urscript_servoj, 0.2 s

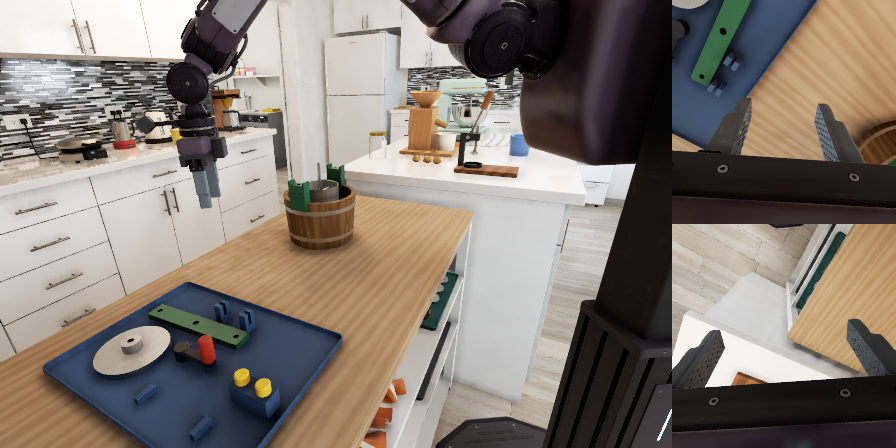R joints 165 13 -130 116 -39 58 -166, 374 -36 426, 0 0 -100, 0 100 0, 110. L joints 18 127 -69 86 -44 38 -16, 171 711 234, 0 -1 -100, 100 0 0, 56. Torso joints 814. Base. Camera -503 495 440, 92 -4 -38, -6 -100 -3
servoj([2.8767, 0.2208, -2.2702, 2.0181, -0.6799, 1.0086, -2.9015]) # right
rq_move(0) # right
servoj([0.3117, 2.2146, -1.2093, 1.5054, -0.7723, 0.6663, -0.2798]) # left
rq_move(124) # left
set_torso([0.814])
set_base([0.000, 0.000, 0.0000])

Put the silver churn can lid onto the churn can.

servoj([0.3165, 2.1889, -1.3410, 1.3961, -0.6863, 0.7275, -0.4091]) # left
set_base([0.000, 0.000, 0.0001])
